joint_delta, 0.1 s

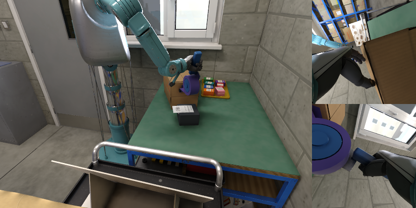R joints 36 87 -92 86 -107 -58 132, 415 -542 1141, 90 -30 -33, 42 80 42, 0, tips 33 68 103, 20 34 91, 5 38 69. L joints 58 -1 -107 52 3 26 -12, 428 -185 1025, 57 -68 -46, 74 67 -7, 70, tips 14 -5 124, 21 -89 126, 4 -90 125. Torso joints 544. Base. Camera -95 -1238 1409, 29 82 -49, 94 -35 -3

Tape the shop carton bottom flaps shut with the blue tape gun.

R502505504521515504505500t494516486i500496496m500502494 L495492496483499504503499t509499500i504499499 B500500500
